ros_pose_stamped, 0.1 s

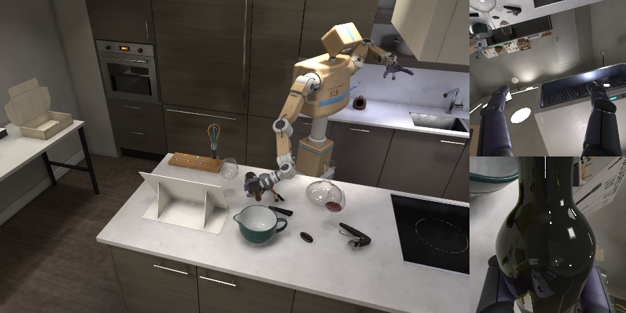R 116 -835 133, -55 -66 -51, -53 -19 82, 16, tips 0 -22 144, 0 10 139. L 329 245 560, 57 -82 -7, 81 54 20, 126, tips 0 75 146, 0 -74 147. Base. Camera 1012 -1830 1190, -60 60 -53, 70 71 2
right_pose: {position: {x: 0.1156, y: -0.8352, z: 0.1333}, orientation: {x: 0.765, y: -0.411, z: -0.100, w: 0.485}}
right_gripper: {position: 0.0163}
right_thumb: {thumb_x: 0.0000, thumb_y: -0.0224, thumb_z: 0.1438}
right_index: {index_x: 0.0000, index_y: 0.0105, index_z: 0.1389}
left_pose: {position: {x: 0.3287, y: 0.2445, z: 0.5596}, orientation: {x: 0.403, y: 0.611, z: -0.255, w: 0.632}}
left_gripper: {position: 0.1261}
left_thumb: {thumb_x: 0.0000, thumb_y: 0.0746, thumb_z: 0.1460}
left_index: {index_x: 0.0000, index_y: -0.0741, index_z: 0.1465}
base: {forward: 0.0000, left: 0.0000, turn_left: 0.000}

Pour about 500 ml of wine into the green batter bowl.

right_pose: {position: {x: 0.1164, y: -0.8345, z: 0.1353}, orientation: {x: 0.770, y: -0.410, z: -0.105, w: 0.478}}
right_gripper: {position: 0.0014}
right_thumb: {thumb_x: 0.0000, thumb_y: 0.0112, thumb_z: 0.1282}
right_index: {index_x: 0.0000, index_y: -0.0206, index_z: 0.1227}
left_pose: {position: {x: 0.3285, y: 0.2449, z: 0.5596}, orientation: {x: 0.404, y: 0.611, z: -0.254, w: 0.632}}
